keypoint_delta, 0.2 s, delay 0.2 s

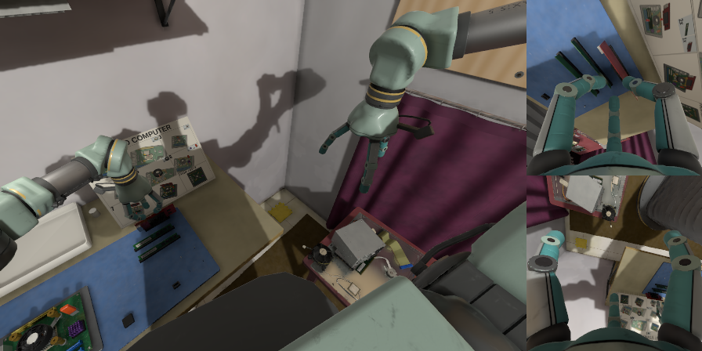R 220 331 372, 0 100 0, -90 0 -43, 142, tips 0 -82 147, 71 41 147, -71 41 147. L -376 564 395, 0 100 0, -60 0 80, 30, tips 0 23 147, 20 -11 146, -20 -11 146. Base. Camera 1475, 0 71 70, 100 0 0

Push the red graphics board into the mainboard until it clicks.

R499500499501499501501499501 L506499512493500503505500501t500500500i499500500m500500500 B500500500
